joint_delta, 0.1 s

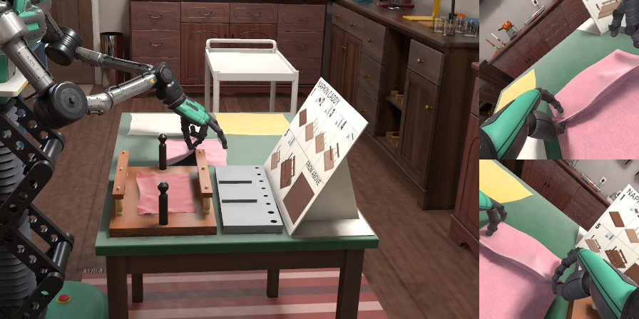R joints 31 6 -51 82 0 -72 54, 482 37 817, -3 4 -100, 100 -1 -3, 39, tips 13 36 125, 21 48 121, 4 131 119, -10 38 59, -21 37 55. L joints 17 39 -34 91 23 -51 34, 487 235 776, -1 -4 -100, -100 2 1, 48, tips 12 -38 124, 21 -72 125, 4 -131 118, -10 -38 58, -21 -37 55. Torso joints 324. Base. Camera 385 -1682 1406, 12 93 -34, 99 -12 3

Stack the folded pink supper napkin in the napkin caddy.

R500500500500500500500498t501501500i500498499m500500500r500500500l501500500 L502500501502502496500500t501499500i500500500m500501500r500500501l501500500
